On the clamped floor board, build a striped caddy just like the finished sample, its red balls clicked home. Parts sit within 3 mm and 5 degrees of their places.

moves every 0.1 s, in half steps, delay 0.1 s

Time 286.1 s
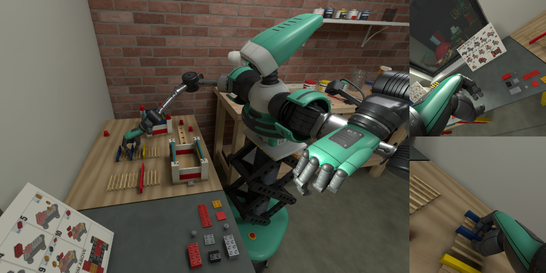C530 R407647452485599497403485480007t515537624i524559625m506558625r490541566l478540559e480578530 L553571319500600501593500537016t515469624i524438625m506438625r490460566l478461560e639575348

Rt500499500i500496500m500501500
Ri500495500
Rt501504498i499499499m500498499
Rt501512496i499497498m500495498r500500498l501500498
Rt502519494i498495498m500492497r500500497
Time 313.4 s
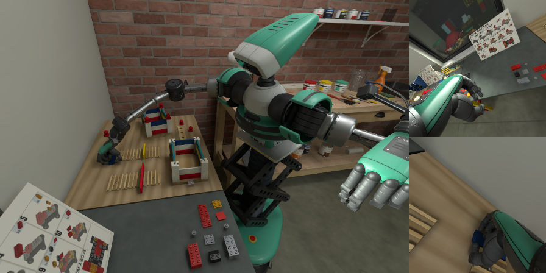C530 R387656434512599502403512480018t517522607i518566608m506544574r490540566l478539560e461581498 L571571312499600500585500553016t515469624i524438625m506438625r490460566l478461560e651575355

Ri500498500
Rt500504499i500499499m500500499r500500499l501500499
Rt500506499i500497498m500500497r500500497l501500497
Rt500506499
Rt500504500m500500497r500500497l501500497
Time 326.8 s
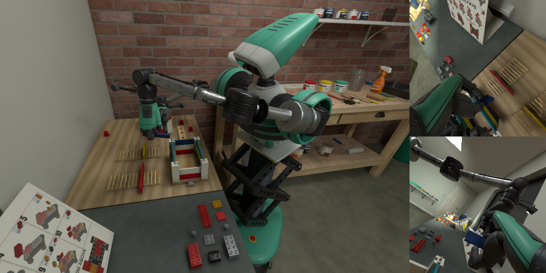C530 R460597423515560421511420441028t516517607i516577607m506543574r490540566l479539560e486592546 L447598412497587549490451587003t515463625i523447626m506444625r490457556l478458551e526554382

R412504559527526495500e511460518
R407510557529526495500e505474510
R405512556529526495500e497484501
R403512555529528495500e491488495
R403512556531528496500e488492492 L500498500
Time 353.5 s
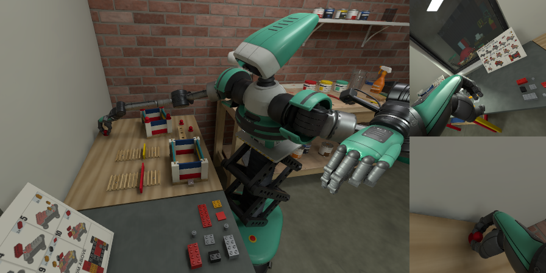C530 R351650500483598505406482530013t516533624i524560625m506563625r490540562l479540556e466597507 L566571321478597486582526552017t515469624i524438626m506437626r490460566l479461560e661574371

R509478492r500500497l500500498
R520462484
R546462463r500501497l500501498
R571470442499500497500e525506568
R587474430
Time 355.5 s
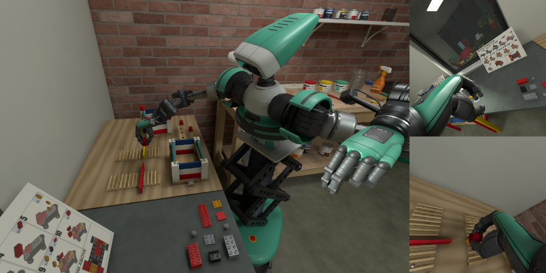C530 R436621433489599503405489529013t515533624i523560625m506562625r490542556l478542551e465592509 L566571320478597486582526552017t515469624i524438626m506437626r490460566l479461560e661574371

R588472429499500496500e469384430
R594470424499500496500e483392414
R596472423499500496500e497408404
R591488425499500496500e507438401
R585510430e514462403
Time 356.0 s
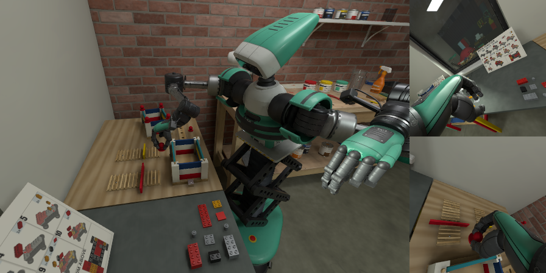C530 R461615414491600502405491529013t515533624i523560625m506562625r490542556l478542551e462568486 L566571320478597486582526552017t515469624i524438626m506437626r490460566l479461560e661574371

R567520447499500497500e518472424
R544522464e515478450
R523516482e509488474
R508506494e503496492
Re500498500
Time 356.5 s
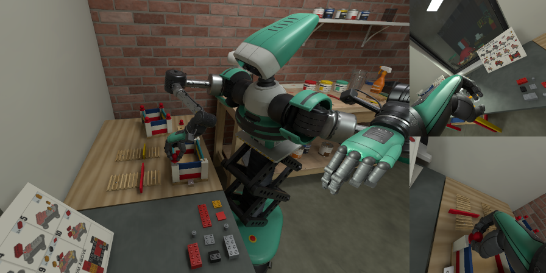C530 R472620405492600502405492529013t515533624i523560625m506562625r490542556l478542551e465563473 L566571320478597486582526552017t515469624i524438626m506437626r490460566l479461560e661574371

hold
R500500500
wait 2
R500500500
R501506498502500501500e505490491
R499510496e506488489
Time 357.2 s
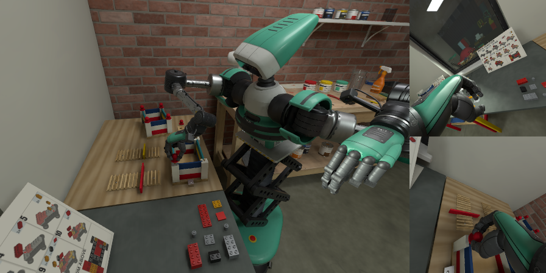C530 R472620405492600502405492529013t515533624i523560625m506562625r490542556l478542551e465563473 L566571320478597486582526552017t515469624i524438626m506437626r490460566l479461560e661575371

R499508497e504490495
R499508504e503490499
R499506504e503490499
R499508502e503490497
R500508500e504490495
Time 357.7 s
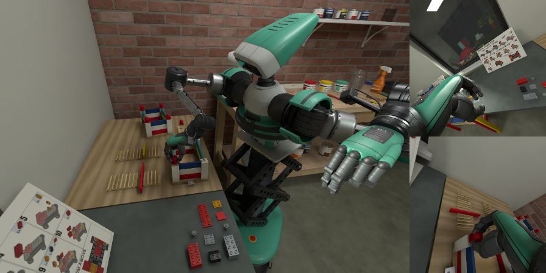C530 R471623405492600503405491529013t515533624i523560625m506562625r490542556l478542551e466560472 L566571320478597486582526552017t515469624i524438626m506437626r490460566l479461560e661574371

R502508501e504490495
R502506501e504490495
hold
R500500500500502500500
hold
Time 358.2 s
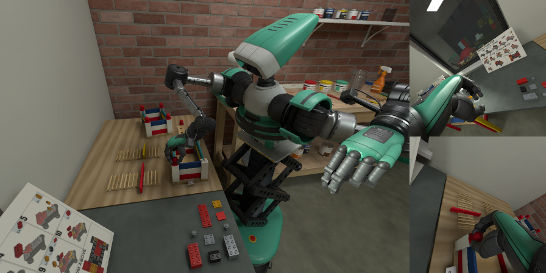C530 R471624405492600503405491530013t515533624i523560625m506562625r490542556l478542551e467557471 L566571320478597486582526552017t515469624i524438626m506437626r490460566l479461560e661575371

hold
R500506500
R499512502e503492497
R499516502e504492495
R500520500e504492493
R500520500
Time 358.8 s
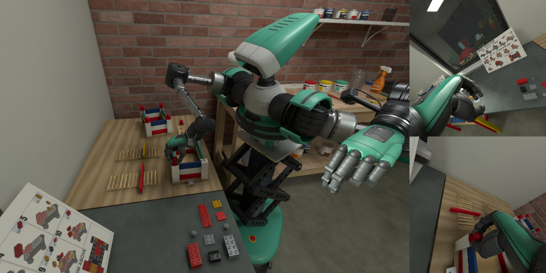C530 R471625405491600502405491530013t515533624i523560625m506562625r490542556l478542551e467555470 L567570321478597486582526552017t515469624i524438626m506437626r490460566l479461560e661574371

hold
R499512502
R499504502e506486496
R500500500
hold
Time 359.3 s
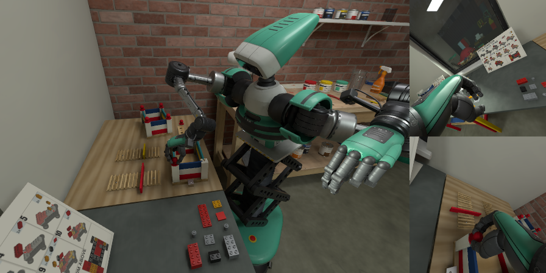C530 R471625405492600503405491530013t515533624i523560625m506562625r490542556l478542551e468553470 L566571320478597486582526552017t515469624i524438626m506437626r490460566l479461560e661574371

hold
R499500502
Rt502517495i499491498m500492497r500501499
Rt501508498i499496499m500496499
Rt500499500i500501500m500500499r500499500
Rm500501500r500499501
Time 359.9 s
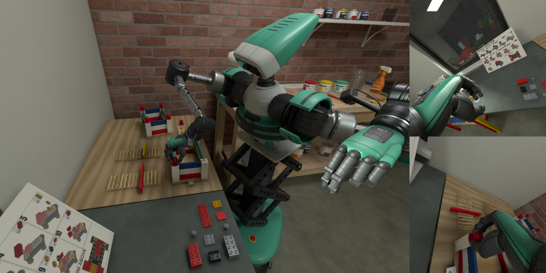C530 R471625405492600503405491530013t515533624i524560625m506563626r490543556l478542551e468553470 L566571320478597486582526552017t515469624i524438626m506437626r490460566l479461560e661575371

Rt500498500i500502500m500502500
Rt500497500i500502500m500502500
Rt500495500i500504500m500504500
Rt500489500i500510499m500509499r500499504l501498502
Rt500488501i500509500m500507500l501498505
Rt500493500r500499507
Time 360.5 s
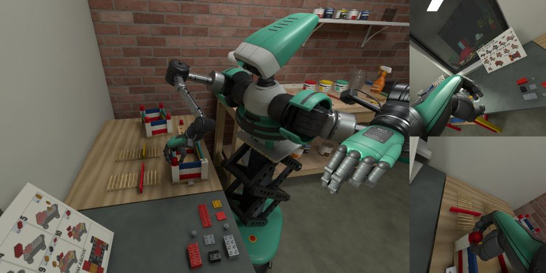C530 R471625405492600503405491530033t515522624i524570625m506572625r490541559l479540553e468553470 L566571320478597486582526552017t515469624i524438626m506437626r490460566l479461560e661575371

Rt500498500m501500500l500499503
Rt500501500r500500504l500499504
Rl500499504
Rr500500502l500500503
Rt500501500
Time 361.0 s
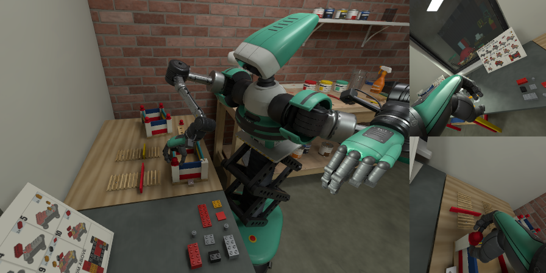C530 R471625405492600503405491530036t515521624i524572625m507572625r490540565l479539559e468553470 L566571320478597486582526552017t515469624i524438626m506437626r490460566l479461560e661575371

R500482500e506480500
R500460500e513458506
R500450500e511460510
R500454500e508474509
R500470500e504484508
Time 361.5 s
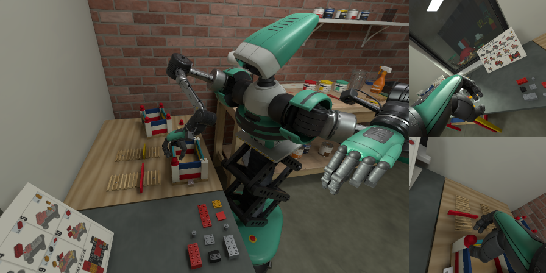C530 R471616405491600503405491530036t515521624i524572625m507572625r490540566l479539559e470545472 L566571320478597486582526552017t515469624i524438626m506437626r490460566l479461560e661575371

R500486500
hold
R500500500
hold
B497502494
B489507480
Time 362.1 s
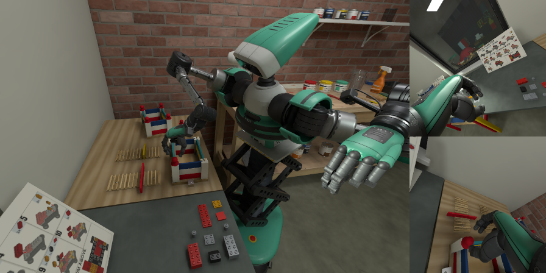C530 R471614406492600503405491531036t515521624i524572625m507572625r490540566l479539559e471544473 L566571320478597486582526551017t515469624i524438626m506437626r490460566l479461560e661574371

B480513464
B473518450
B468522440
B465524435
B465524436
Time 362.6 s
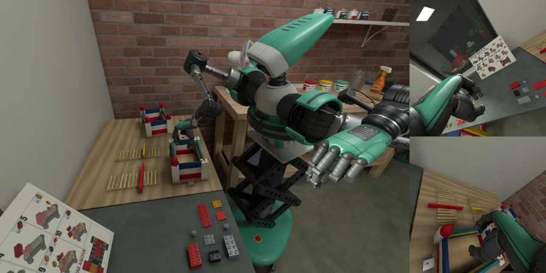C530 R482614426492600504413491548036t515521624i524572625m507572625r490540566l479539559e494544492 L558570324476597491590526534017t515469624i524438626m506437626r490460566l479461560e661574355

B469522442
B475517453
L496500500 B483511468
B492505485
hold
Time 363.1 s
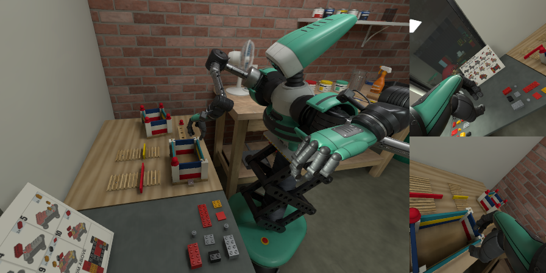C530 R492614440493600506421491561036t515521624i524572625m507572625r490540566l479539559e513544502 L553570328475597494594526521017t515469624i524438626m506437626r490460566l479461560e659574344

hold
hold
hold
R496500522500488500500
R485506550500474500500
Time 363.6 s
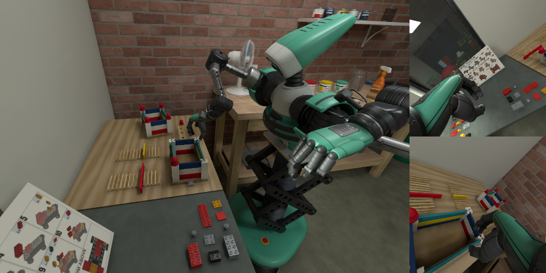C530 R492614441493600506419491558036t515521624i524572625m507572625r490540566l479539559e514544506 L553571328475597495594526521017t515469624i524438626m506437626r490460566l479461560e659574344

R476514582500460500500
R472522603500450498500e533512645
R472526615500444498500e557522665
R470526617500440498500e581544671
R470526617500440500500e605568666
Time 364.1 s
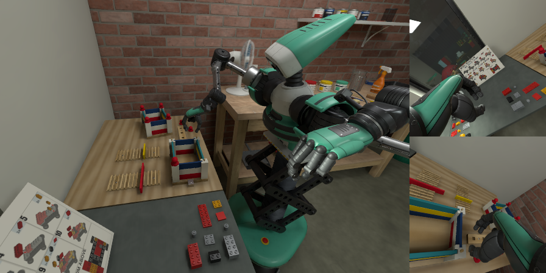C530 R484619465493600503402492520036t515521624i524572625m507572625r490540566l479539559e521547535 L552570328475597495594526521017t515469624i524438626m506437626r490460566l479461560e659574344

R470526617500440500500
R472526615500440500500
R470528615500442498500
R470526611500446498500
R472526607500448500500
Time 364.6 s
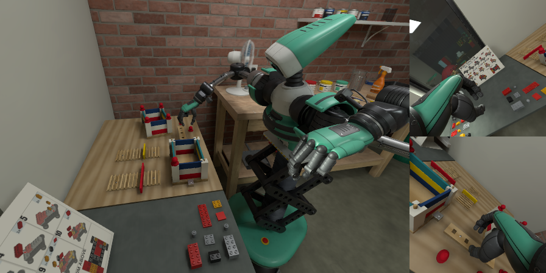C530 R476627496494600499406494465036t515521624i524572625m507572625r490540566l479539559e553569570 L552570328475597494594526521017t515469624i524438626m506437626r490460566l479461560e659574344

R472524605502448502500e548528515
R472522603502448500500e518506508
R472524603502448500500
R470526605500446498500
R470524609500444498500
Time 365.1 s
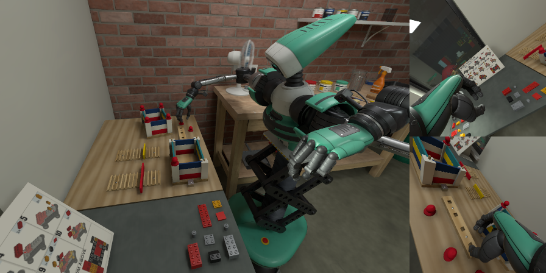C530 R467634527496600496438495422036t515521624i524572625m507572625r490540566l479539559e561575573 L552570328475597494594526521017t515469624i524438626m506437626r490460566l479461560e659574344

R472524605500444500500
R474524592500450500500
R481526560502468500500e439498471
R491530530502484502500
R498520512
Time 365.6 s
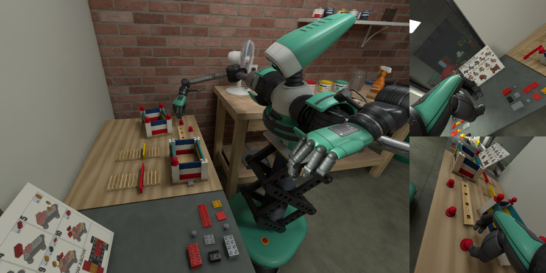C530 R462641546498600495469495405036t515521624i524572625m507572625r490540566l479539559e547572568 L552570328475597494594526521017t515469624i524438626m506437626r490460566l479461560e659574344

hold
hold
R500500500
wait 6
R502500502
hold
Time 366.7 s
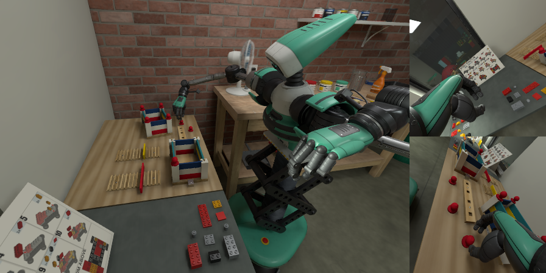C530 R461642547497600495470495405036t515521624i524572625m507572625r490540566l479539559e546573567 L552570328475597494594526521017t515469624i524438626m506437626r490460566l479461560e659574344

hold
R500502498
R500516498500498498500
R502532498
R502538500
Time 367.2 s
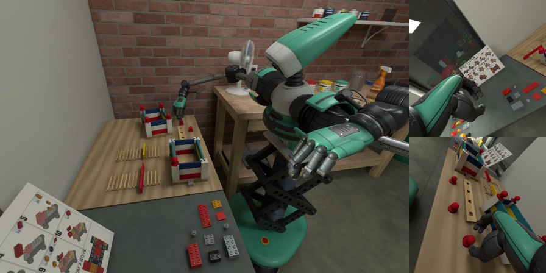C530 R462645546498600495471495404036t515521624i524572625m507572625r490540566l479539559e545574566 L552570328475597494594526521017t515469624i524438626m506437626r490460566l479461560e659574344

R500532500t500502500i500497500m500498500
R500518500t500505500i500495500m500496500
R500508500m500496500
Rt500504500i500495500m500496500
Rt500504500i500495500m500496500
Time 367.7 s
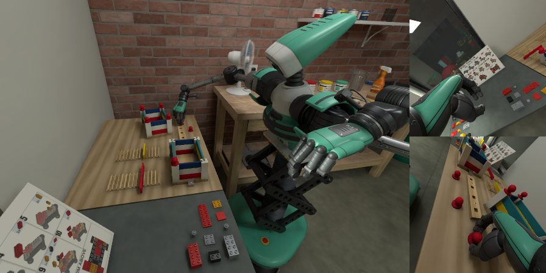C530 R462651546498600495471495404027t515525624i524568625m507568625r490540566l479539559e543575565 L552570328475597494594526521017t515469624i524438626m506437626r490460566l479461560e659574344

Ri500495500m500496500
Rt500504500i500495500m500496500
Rt500504500i500495500m500496500
Rt500499500i500495500m500495500
Rt500501500i500499500m499500500
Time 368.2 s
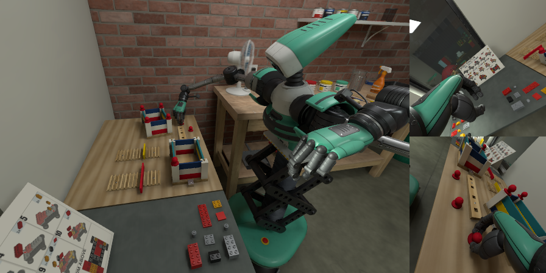C530 R462651546498600495471495404018t515529625i524561626m507564625r490540566l479539559e543575565 L552570328475597494594526521017t515469624i524438626m506437626r490460566l479461560e659574344

Rt500509498i499497499m499497499r500500499l500500499
Rt501519494i499495497m499495497r500500497l500500497
Rt502521493i498491497m500492496l501500497
R500494500m500491496r500500497
R500470500i498489497m500489496r500500497l501501498
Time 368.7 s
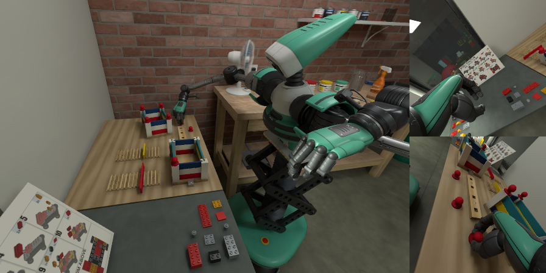C530 R462651546498600495471495404014t515533623i524560625m506563625r490540563l479539557e543575565 L552570328475597494594526521017t515469624i524438626m506437626r490460566l479461560e659574344

R500442500i498489496m500490496l501501498
R500412494r500500497l500500498
R500392486498502500500r500500497l500500498
R497396456498510500500
R497414424500520500500r499501497l500501498
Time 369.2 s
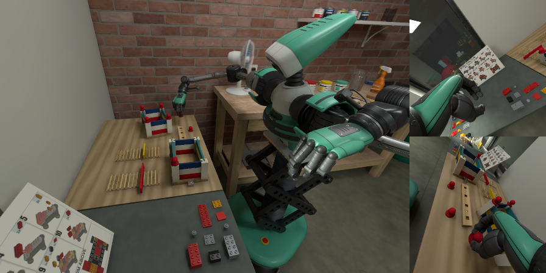C530 R462630544497600495469494405013t515532624i524559625m506562625r491540559l479540553e550571569 L552570328475597494594526521017t515469624i524438626m506437626r490460566l479461560e659574344

R498442396500528500500
R498468380498532500500
R500482372496534500500r500501499l500501499
R500484372496534502500
R500486372498534502500
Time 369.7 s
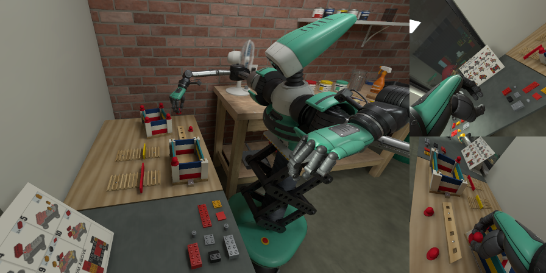C530 R462619518497600496447494415013t515532624i524559625m506562625r490541557l479541552e552571570 L552571328475597494594526521017t515469624i524438626m506437626r490460566l479461560e659574344

R500486370498534502500r500502499e458480481
R500486370498534500500e445468469
R500484372498534500500
R500488372498534502500
R500492374498532502500
